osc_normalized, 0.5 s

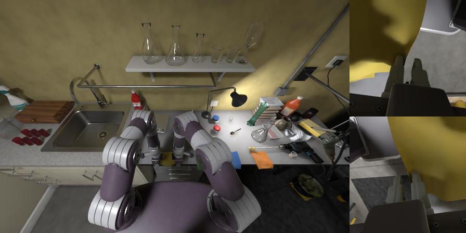R 336 -28 821, -17 -1 -99, 99 1 -17, 16. L 334 125 820, -18 0 -98, -98 -1 18, 16. Base. Head 0 48. Camera 22 1 1695, 67 0 -74, 0 -100 0

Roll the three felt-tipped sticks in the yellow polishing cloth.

[-0.068, 0.005, 0.088, 0.000, 0.000, 0.000, 0.58, -0.072, 0.002, 0.091, 0.000, 0.038, -0.001, 0.57, 0.000, 0.000, 0.000, 0.000, 0.000]
